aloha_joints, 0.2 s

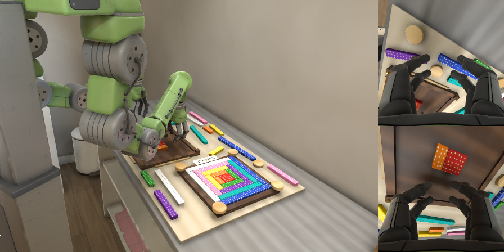R joints -9 -15 54 80 131 145 53, 477 -95 63, 10 16 -98, 13 98 17, 33, tips 18 -25 146, 18 25 146, -18 25 146, -18 -25 146. L joints -6 -2 59 56 117 151 -56, 529 155 73, -1 0 -100, 100 2 -1, 53, tips 18 39 147, 18 -29 147, -18 -29 147, -18 29 147. Torso joints 677. Base. Camera -375 -681 594, 78 47 -42, 53 -84 5
[-0.098, -0.028, 1.037, 0.973, 2.043, 2.637, -0.981, 0.42, 0.018, 0.039, 0.147, 0.018, -0.029, 0.147, -0.018, -0.029, 0.147, -0.018, 0.029, 0.147, -0.165, -0.262, 0.949, 1.391, 2.288, 2.530, 0.931, 0.27, 0.018, -0.025, 0.146, 0.018, 0.025, 0.146, -0.018, 0.025, 0.146, -0.018, -0.025, 0.146, 0.677, 0.000, 0.000, 0.000]

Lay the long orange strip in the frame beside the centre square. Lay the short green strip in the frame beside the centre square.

[-0.094, 0.210, 0.792, 0.972, 2.081, 2.600, -0.574, 0.29, 0.018, 0.027, 0.147, 0.018, -0.025, 0.147, -0.018, -0.025, 0.147, -0.018, 0.025, 0.147, -0.159, -0.050, 0.907, 1.164, 2.298, 2.408, 0.639, 0.26, 0.018, -0.024, 0.146, 0.018, 0.025, 0.146, -0.018, 0.025, 0.146, -0.018, -0.025, 0.146, 0.677, 0.000, 0.000, 0.000]
